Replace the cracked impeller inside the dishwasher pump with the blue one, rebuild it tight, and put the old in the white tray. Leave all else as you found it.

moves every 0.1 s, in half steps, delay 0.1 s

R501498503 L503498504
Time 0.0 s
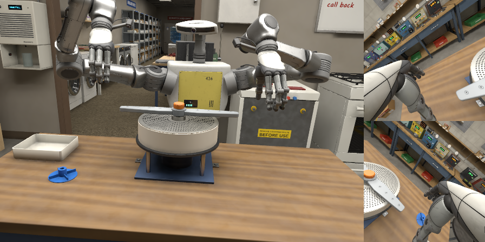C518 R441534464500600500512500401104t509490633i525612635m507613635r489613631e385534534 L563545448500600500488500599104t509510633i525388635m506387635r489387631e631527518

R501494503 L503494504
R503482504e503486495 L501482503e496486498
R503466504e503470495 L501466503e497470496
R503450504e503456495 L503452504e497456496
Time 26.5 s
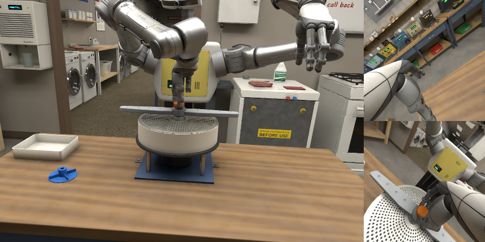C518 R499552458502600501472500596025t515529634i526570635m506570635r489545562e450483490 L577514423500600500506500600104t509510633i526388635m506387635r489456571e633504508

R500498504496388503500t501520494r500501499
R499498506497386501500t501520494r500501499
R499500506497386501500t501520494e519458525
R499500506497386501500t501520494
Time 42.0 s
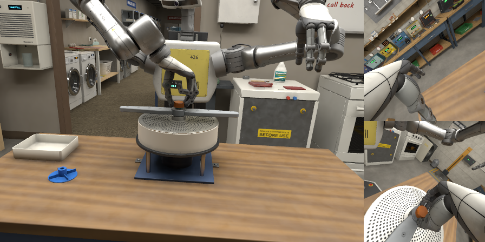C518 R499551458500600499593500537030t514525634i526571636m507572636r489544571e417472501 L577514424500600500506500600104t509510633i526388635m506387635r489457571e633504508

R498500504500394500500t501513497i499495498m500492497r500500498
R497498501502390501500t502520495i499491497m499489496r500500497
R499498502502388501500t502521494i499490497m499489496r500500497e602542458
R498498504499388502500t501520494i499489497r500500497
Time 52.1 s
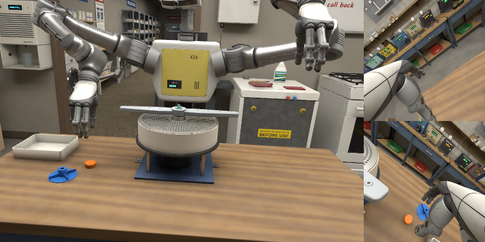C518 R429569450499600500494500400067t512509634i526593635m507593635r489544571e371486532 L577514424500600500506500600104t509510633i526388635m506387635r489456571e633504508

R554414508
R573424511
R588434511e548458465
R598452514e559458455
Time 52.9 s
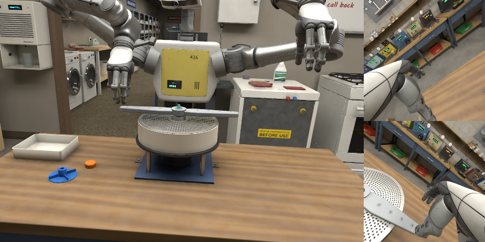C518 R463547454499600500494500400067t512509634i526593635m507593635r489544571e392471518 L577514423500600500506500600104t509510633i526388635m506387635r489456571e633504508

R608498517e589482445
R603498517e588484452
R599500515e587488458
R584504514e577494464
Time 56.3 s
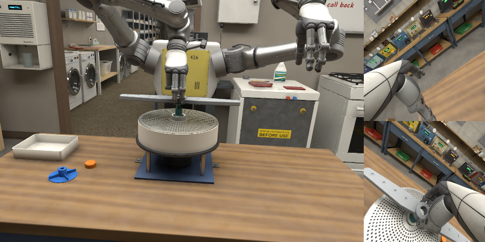C518 R498545457499600500493500400038t514522634i526577635m506577635r489544565e419466506 L577514424500600500506500600104t509510633i526388635m506387635r489456571e633504508

R427488458501508498500t503536489r500501497
R410498447500510500500t503536489
R401498443500512500500t503536488r500501498
R396498443498512499500t503536488
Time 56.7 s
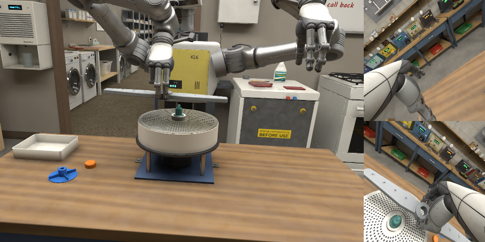C518 R482543448499600500488500401039t514522634i525577635m506577635r489545562e407469509 L577514423500600500506500600104t509510633i526388635m506387635r489456571e633504508

R398498444498512499500t503536488r500501499e450522516
R398500444499512502500t503536488
R399504442499512502500t503536488
R403522444500512500500t502536488m500482494
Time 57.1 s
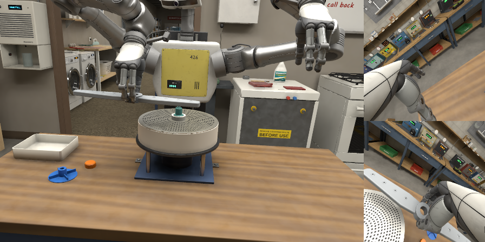C518 R464543437500600500480500402039t514522634i525577635m506577635r489546560e399473512 L577514424500600500506500600104t509510633i526388635m506387635r489456571e633504508

R408538447498510499500t502536488
R413556451497510501500t502536488
R418564454497510501500t502536488
R422570455500510500500t502536488i498480495e487542485
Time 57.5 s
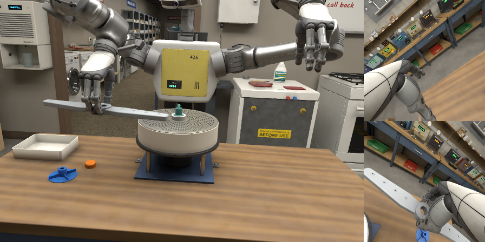C518 R445551426500600501473500404039t514522634i525577635m506577635r489546560e392480512 L577514423500600500506500600104t509510633i526388635m506387635r489456571e633504508

R422572455498508499500t502536488
R422572455497508501500t502536488
R423572458497510501500t502536488
R427576458497510501500t502536488
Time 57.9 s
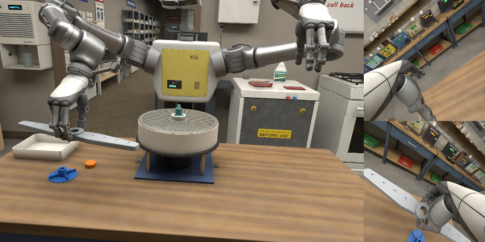C518 R426568415500600501466501406038t514522634i526577636m507577636r489546560e388492508 L577514423500600500506500600104t509510633i526388635m506387635r489457571e633504508

R432582461498508499500t502536488
R446586469498506499500t502536488
R461586479497504501500t502536488
R479578488t502536488
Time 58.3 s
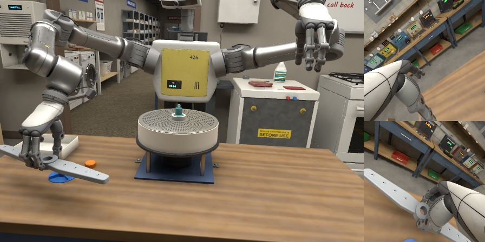C518 R413585407500600501461501408038t514522634i526577636m507577636r489546560e388504504 L577514423500600500506500600104t509510633i526388635m506387635r489456571e633504508

R493568497t502536488
R500554500t502536488
R502540501t502536488
R503526504500502500500t501536488e513516486
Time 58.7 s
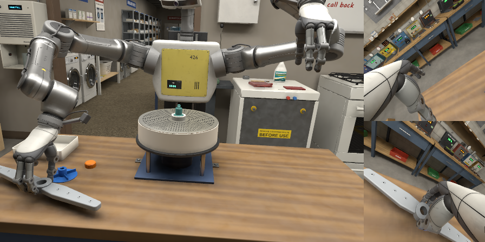C518 R411599406500600500461500408038t514522634i526577636m507577636r489546560e389510501 L577514423500600500506500600104t509510633i526388635m506387635r489456571e633504508

R503514504t501536488e512508490
R501504503t501536488
R501502503t501536488
Rt501536488
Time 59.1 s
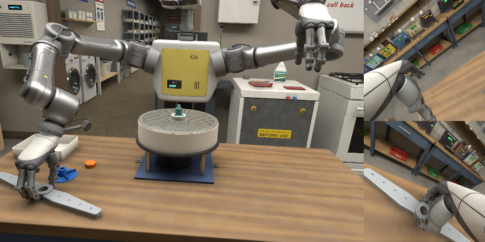C518 R411602406500600500460500408038t514522634i526577636m507577635r489546560e390511501 L577514424500600500506500600104t509510633i526388635m506387635r489457571e633504508

Rt501536488
Rt500528492i498485496m500486495 L496498503t501496501i500502501m500502500
Rt500510498i500495499m500495499 L488498507t501493501i500506501m500505500
Rt500499500i500501500m500501500 L473498514t502490500i500509500m500508500
R499500502 L448498524t502490500i500508500m500510500
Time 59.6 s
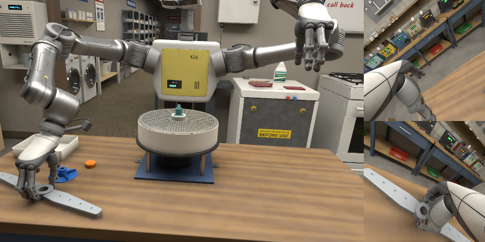C518 R411602406499600500460500408040t514521634i526577636m507577635r489546560e390511501 L576514424500600500506500600096t510505634i526393637m506391635r489456571e633504507

R498496504i500501500m500501500 L425498535t502490500i500505498m500511500
R498488504t500501500i500501500m500501500 L406498543t502490500i500505499m500511500e467488471
R501474503t500499500i500503500m500503500 L397498548t501496500i500508500m500505500
R501450503t499495500i499507500m500507500r500499503 L393502550t501496500i500505500m500505500
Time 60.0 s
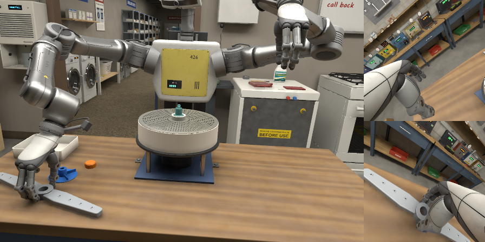C518 R411601406500600500460500408044t513519634i526579636m507579636r489546560e389510501 L560514431500600500506500600073t512492634i526402635m506404635r489457571e627502502

R500428504500498500500t499493500i500509500m500509500r500498506 L395512551i500505500m500504500
R501416512500488500500t499493500i500508500m500508500r500497507 L401532548t500495500i500501500m500503500
R502408519500478500500t499497500r500498507 L405548545t501478498i499510500m500510499r500500498
R501408530500464500500 L410562543t500499500i500501500m500501500r499500500
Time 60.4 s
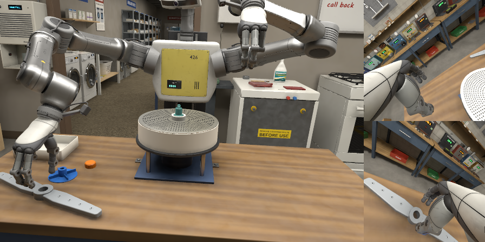C518 R411586407499600500465500406060t512512634i526589636m507588636r489543567e385502507 L539519441500600500506500600064t512488634i525407636m506408635r489457571e617502494

R502416537500456500500r500500503 L416568539t499505500i500501500r500500501
R502438532500462500500 L419572539i501497500r500500501
R503460521501474498500 L416574539e441528460
R502482510501486498500r500500501 L419574539
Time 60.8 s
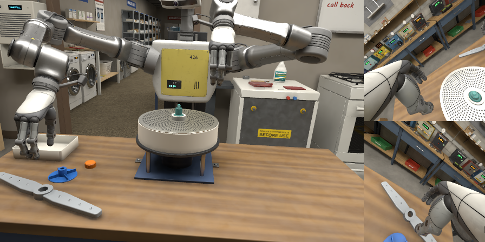C518 R412571413499600500490499400061t512512634i526590636m507589636r489543571e378499515 L521533449500600500506500600063t512489634i526409636m506409635r489457571e606508486

L422574538
R501498503 L427570536e439520470
L436562531e446504478
L455542525e460502485
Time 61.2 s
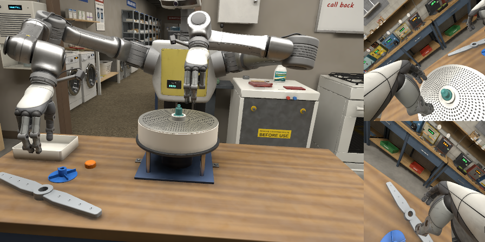C518 R412570413500600500494500400061t512512634i526590636m507589636r489543571e377499516 L504549456500600500506500600064t512489634i526409636m506409635r489457571e593511480

L474526516
L489512508
hold
L501500503
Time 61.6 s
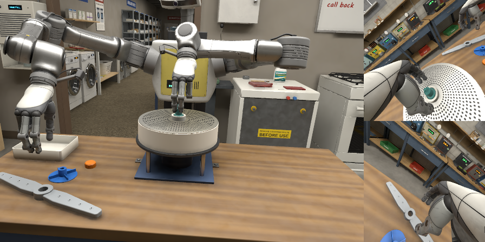C518 R412570414500600500494500400061t512512634i526590636m507589636r489543571e377499516 L499554459500600500506500600064t512489634i526409636m506409635r489457571e590512478

hold
hold
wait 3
R505496503 L504498502
L506498501
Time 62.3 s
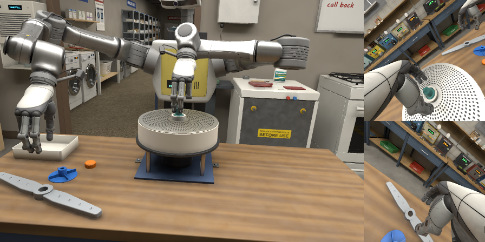C518 R412570414500600500494500400061t512512634i526590636m507589636r489543571e377499516 L499554459500600500506500600064t512489634i526409636m506409635r489457571e590512478

R505496503
hold
hold
hold
L504508502t501496500i500502500m500502500
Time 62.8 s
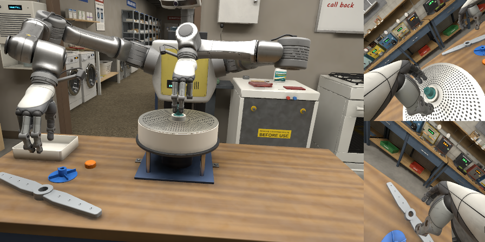C518 R412570414500600500494500400061t512512634i526590636m507589636r489543571e377499516 L499554458500600500506500600064t512489634i526409636m506409635r489457571e590512479

L504518500t501494500i500505500m500505500
R504498502 L503526499t501494500
L503526499t501495500i500505500m500505500
L502522501t501496500i500505500m500505500
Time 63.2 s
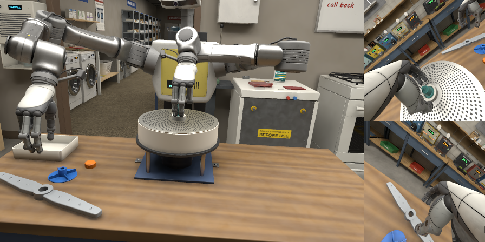C518 R412570414500600500494500400061t512512634i526590636m507589636r489543571e377499516 L499559458500600500506500600053t513483634i526414636m506414635r489457571e590516478

L504516502i500505500m500505500
L504508502t501497500i500506500m500505500
Lt501497500i500506500m500505500
L502500501t501496500i500506500m500505500
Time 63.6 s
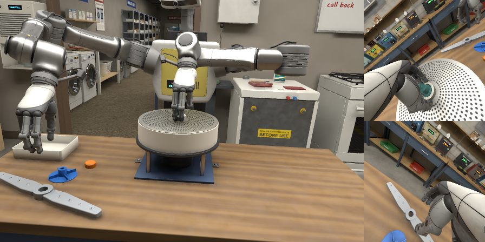C518 R412570414500600500494500400061t512512634i526590636m507589636r489543571e377499516 L500561458500600500506500600043t514480634i526421636m506421635r489457571e591517478

Lt500501500i500506500m501505500
Li500501500m501505500
Lt500499500i499502500m501500500
Lt502482497i499508498m499505498r500500499
L503498504t503467492i498516496m499512495r500500497
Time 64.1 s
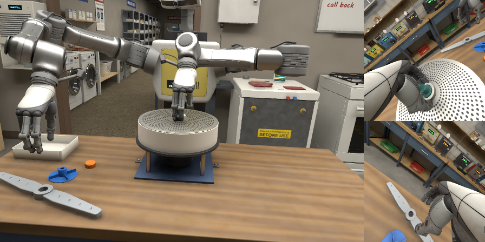C518 R412570414500600500494500400061t512512634i526590636m507589636r489543571e377499516 L500561458500600500506500600041t513481634i526424636m507425636r489457571e591517478

L503490504t503468491m499513495
L501476503t503469491i498517495m500514495r500500497
L501454503t503466489i497520494m499516494r500500497
L501434503t504462487i497522493m499518493r500500497
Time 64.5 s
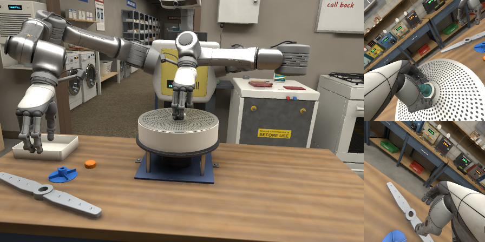C518 R412570414500600500494500400061t512512634i526590636m507589636r489543571e377499516 L500560458500600500506500600036t514477634i526424636m507425635r489456568e591516478

L504416502t505458484i497524492m499520492r500500497e498446508
L504408502t504458484r500499497e497442510
L501404503t504459484r500499497e497432514
Re508498493 L504410502t504459484r500499497e501420521
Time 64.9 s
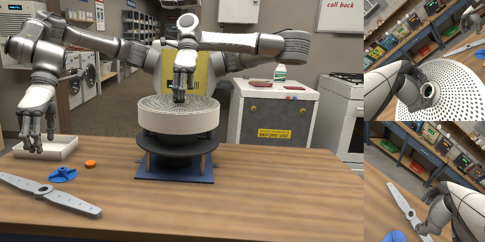C518 R412570414500600500494500400061t512512634i526590636m507589636r489543571e377499516 L500542458500600500506500600036t514477634i527425636m506426635r489456564e590503480

L511424501t504459484e509432522
L524440501t504459484r500499498e519458520
L547466500t504459484
L569482496t504459484r500498499
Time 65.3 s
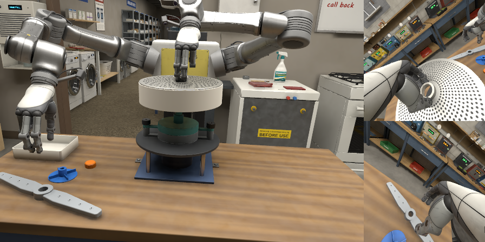C518 R412570414500600500494500400061t512512634i526590636m507589636r489543571e377498516 L501529458500600500506500600036t514477634i527425636m507426635r489455561e592493484

L592494494t504459484
L608496492t504459484
L614498495t504459484
L614498495t504459484
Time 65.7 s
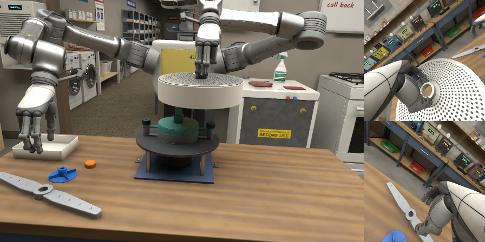C518 R412570414500600500494500400061t512512634i526590636m507589636r489543571e377498516 L518527456500600500506500600036t514477634i527425636m507426635r489453560e608495491

L612504494t504459484
L613514492t504459484
L605532493t504459484
L598546494t504459484
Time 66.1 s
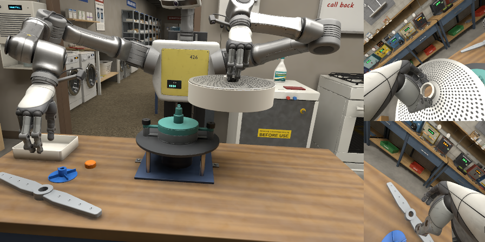C518 R412570414500600500494500400061t512512634i526590636m507589636r489543571e377498516 L544530454500600500506500600036t514477634i527425636m507426635r489453560e632500508

L594558494t504459485
L589564494t504459485
L587568495t504459484
L587568495t504459484
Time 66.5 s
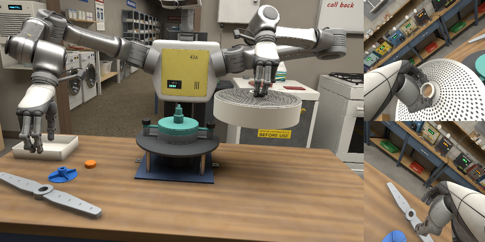C518 R412570414500600500494500400061t512512634i526590636m507589636r489543571e377498516 L564543452500600500506500600036t514477634i527425636m507426635r489453560e645507523

L587570495t504459484
L586570497t504459485m499519493
L580574496t504459485i496524492
L571578496t504459485
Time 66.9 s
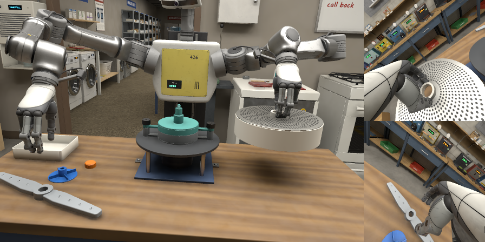C518 R412570414500600500494500400061t512512634i526590636m507589636r489543571e377498516 L581558451500600500506500600036t514477634i527425636m506426635r489453560e652509537

L555582498t504459484
L538580499t504459484
L520572501t504459484
L507560503t504459485m500519492
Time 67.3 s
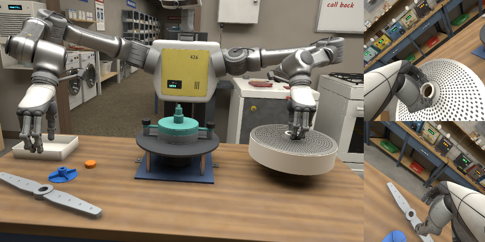C518 R413570414500600500494500400061t512512634i526590636m507589636r489543571e377498516 L592575450500600500506500600036t514477634i526424636m506426635r489453560e654513541

L501546503t504459485
L499534502t504459484
L499522502t504459484
L499512502t504459484
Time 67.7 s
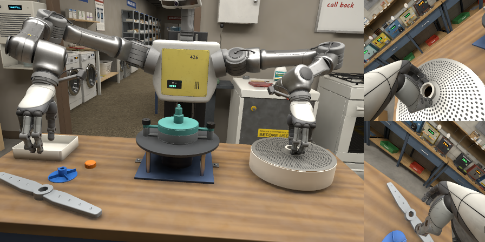C518 R413570414500600500494500400061t512512634i526590636m507589636r489543571e377498516 L592585450500600500506500600036t514477634i526424636m506426635r489453560e654518540

L499504502t504459484
Lt504459484
Lt504459484
Lt504459484
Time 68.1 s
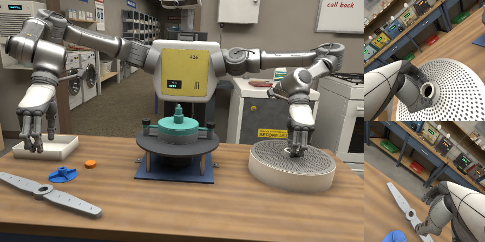C518 R412570414500600500494500400061t512512634i526590636m507589636r489543571e378498516 L592586450500600500506500600036t514477634i526425636m506426635r489453560e654518540

Rt500501500i500499500m500498500 L499502502t502468490i497518495m500514495
R499494502t501505500i500495500m500495500 Lt501489498i499506499m500505499
R501488503 Lt500501500i500499500m499500500
R503478504500504500500i500495500 L501500503m500499500
R507470508500512500500t500504499m500497499 L501496503i500499500
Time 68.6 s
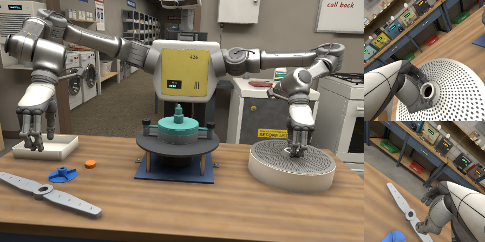C518 R413568414500600500493500400052t513516634i526585636m507585636r489543571e378498516 L592586450500600500506500600040t514480634i526423636m506425635r489453560e654518540

R518464518500528500500t501514498i499493499m500492498r500501498 L501488503t500499500i500499500m500499500
R532460526500544500500t500501500i500499500m500499500r500501500 L499476502t500502500i500497500m500497500
R543460534502562501500i500501500m500502501 L496456503500504500500t499504500i500494500m500493500r500501503
R551464541502578501500t499493501m500504501r500500501 L492436503500512500500t499506500i500492500m500491500r500503506
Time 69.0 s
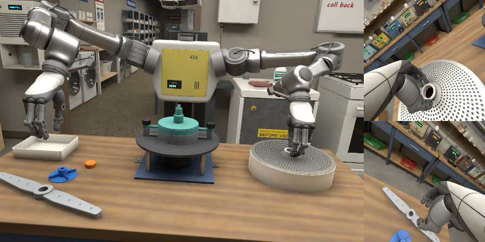C518 R417562417500600500471500404042t514523634i525581635m507581635r489544571e380492516 L592583450500600500506500600043t513481634i526421636m506422635r489453560e654517540

R556474545502586501500 L480422504500528500500t499506500i499492500m500491500r500503507e497458507
R556486545501586503500 L469414505500544500500t500503500r500502507
R556494545503586504500e593474445 L453416506500564500500
R556498545504588502500e596486444 L443426508502578501500r500500503
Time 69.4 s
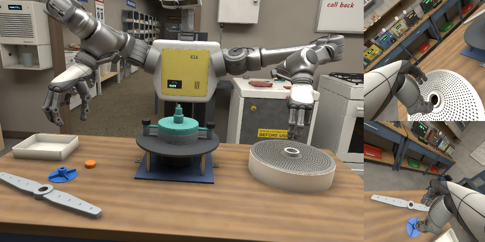C518 R429557427500600499418500443049t513518634i526583636m507583635r489544571e398480507 L586565451501600500536500593058t513486634i525412636m506412635r489457569e653508542

R558498546504588502500 L438446508502584501500
R558500546502588501500 L437466507501586503500r500500501
R558500546502588501500 L435484506499586502500
R555502547504588500500e574516462 L434494508500588500500
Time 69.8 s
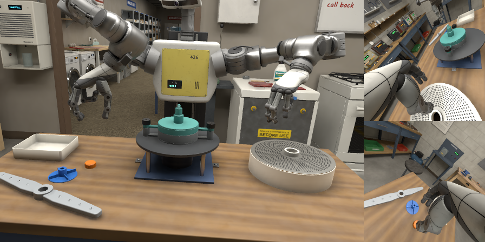C518 R441557435500600499400500502049t513518634i526583636m507583635r489544571e413481498 L574557452500600500583500556058t513487634i525412636m506412635r489457571e650508533

R555502547504588500500e570512470 L434498508502588501500
R556500545503586499500e563508475 L434498508502588501500
R556498545503586499500e550510480 L434498508502588501500
R555498547501588498500e531518482 L436500509502586501500
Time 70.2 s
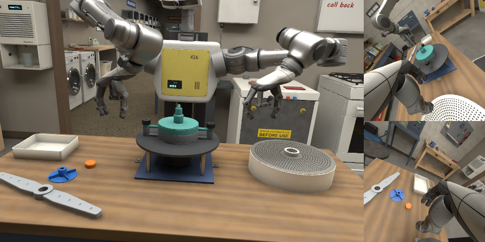C518 R453557444500600500420500560049t513518634i526583636m507583635r489544571e425481494 L561557453500600500600500497058t513487634i525412636m506412635r489457571e642514516

R555500547501588498500 L434498508500586500500
R555500547503588499500 L434500508501588498500
R553500546503586499500 L434500508501588498500
R552500545502582496500 L436500509501586498500e398516413
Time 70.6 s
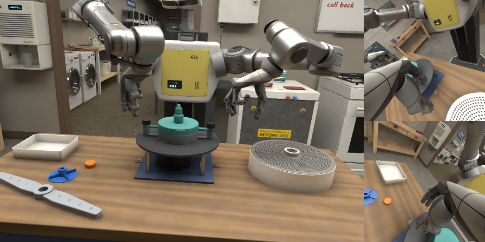C518 R464557453499600499469500595049t513518634i526583636m507583635r489544571e425485492 L548557454499600500580500440058t513487634i525412636m506412635r489457571e626520497

R543502539502572496500 L436498509501586498500e393508422
R535504533502558496500 L436498509501586498500e391504432
R523510522502540496500 L438500510501584498500e394476444
R515514514501524498500 L440502509499580497500e398448457
